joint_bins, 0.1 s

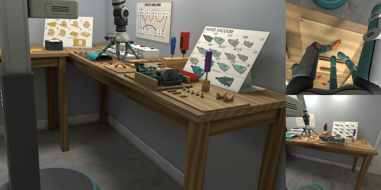R joints -21 46 114 0 19 -30, 485 164 917, 0 0 -100, 63 77 0, 25, tips 0 -20 146, 113 -37 129, 12 17 147, -12 16 147, -113 -37 129. Torso joints 856. Base. Camera -216 -1405 1179, 46 84 -27, 88 -47 4

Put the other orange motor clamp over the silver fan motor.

128 132 126 128 126 128 41 128 128 128 128 128 128 128 128 128 128 128 128 128 128 128 128 128 128 128
